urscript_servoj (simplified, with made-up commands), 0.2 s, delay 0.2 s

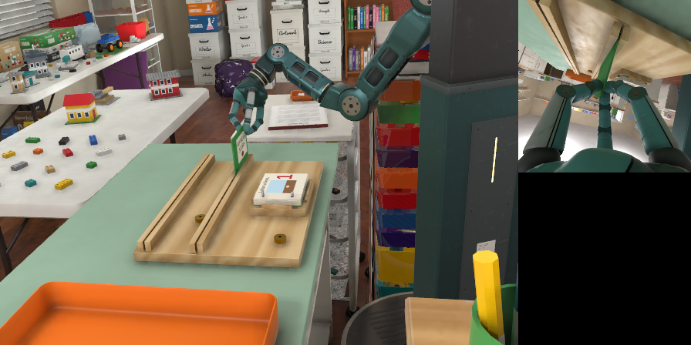R joints -44 29 93 48 -88 -159, 266 438 885, -72 33 -61, -50 -85 14, 3, tips 0 -13 153, 6 4 152, -8 5 153. Torso joints 576. Base. Camera -1093 686 1340, 90 -18 -39, -23 -97 -8
servoj([-0.7604, 0.5053, 1.6149, 0.8310, -1.5302, -2.7789])
rq_move(250)
set_thumb([0.000, -0.013, 0.153])
set_index([0.006, 0.004, 0.152])
set_middle([-0.008, 0.005, 0.153])
set_torso([0.576])
set_base([0.000, 0.000, 0.0000])

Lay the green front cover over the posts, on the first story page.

servoj([-0.7345, 0.4920, 1.5463, 1.0272, -1.4670, -2.7195])
rq_move(255)
set_thumb([0.000, -0.010, 0.152])
set_index([0.004, 0.003, 0.151])
set_middle([-0.005, 0.002, 0.151])
set_base([0.000, 0.000, -0.0004])
